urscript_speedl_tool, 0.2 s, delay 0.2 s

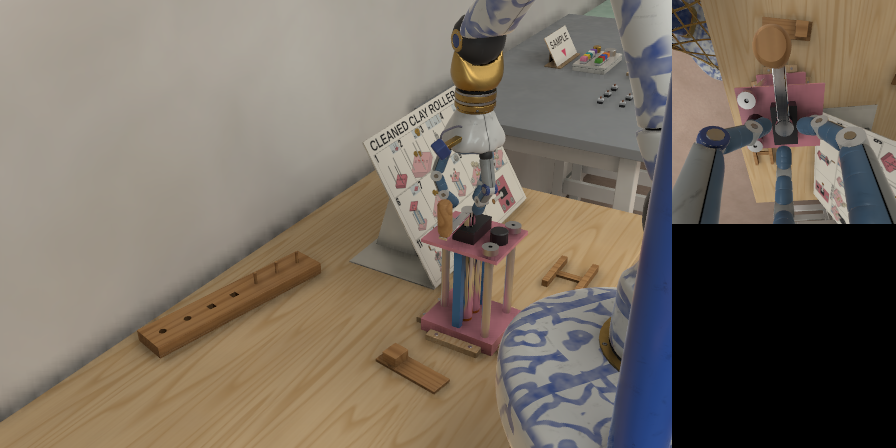R 181 536 1031, -1 100 0, -34 0 94, 32, tips 0 -24 146, 21 12 147, -20 12 147. Base. Camera 785, -2 48 87, 100 5 0

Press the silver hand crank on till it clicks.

speedl(in_tool([0.000, 0.000, 0.000, 0.00, 0.00, 0.00]), a=5)
rq_move(213)
set_thumb([0.000, 0.025, 0.000])
set_index([-0.023, -0.018, -0.001])
set_middle([0.024, -0.015, 0.000])
set_base([0.000, 0.000, 0.00])
